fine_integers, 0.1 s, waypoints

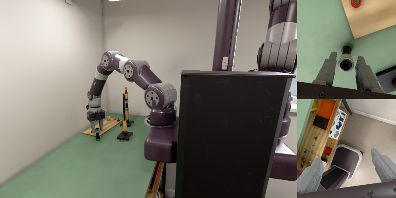R 286 -193 288, 24 36 -90, 51 -84 -20, 94. L 267 614 71, -1 0 -100, 76 -65 -1, 39. Base. Camera -539 104 504, 94 21 -25, 22 -98 0
28618,-19305,28795,-27150,-7032,-4807,9400,26664,61426,7085,-28495,-13214,189,3882,0,0,0

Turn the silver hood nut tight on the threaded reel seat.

28600,-19320,28792,-27141,-7029,-4815,9400,26590,61495,6988,-28454,-13246,193,3882,0,1,2
